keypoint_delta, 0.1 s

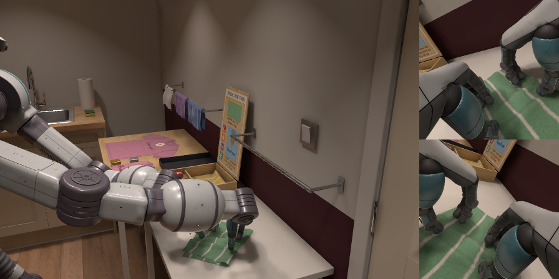R 73 717 1063, -14 99 10, 29 -5 96, 39, tips 21 29 153, 30 87 154, 6 88 154. L -21 713 1115, 15 99 -6, -68 6 -73, 34, tips 22 -32 152, 30 -86 154, 6 -87 154. Base. Camera 1543, 0 31 95, 100 1 0

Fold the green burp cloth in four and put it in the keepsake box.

R500504500498500495501499504t500500500i500500500m500499500 L500504500496500496503499504t500504501i500497500m500499500
